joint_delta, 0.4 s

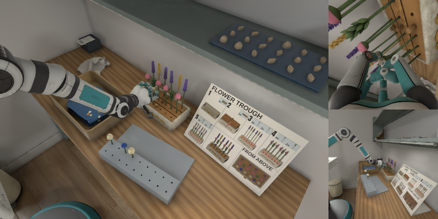R joints 2 47 99 -23 -38 -78, 834 28 175, 92 20 -35, -22 98 -2, 25, tips 0 -16 149, -11 3 116, 13 17 145, -13 18 145, 21 7 90. Torso joints 702. Base. Camera 379 -506 847, 46 46 -76, 72 -69 2

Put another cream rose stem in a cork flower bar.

R498507497506496493485t500506497i498501496m497497498r502496498l499500503 B500500500
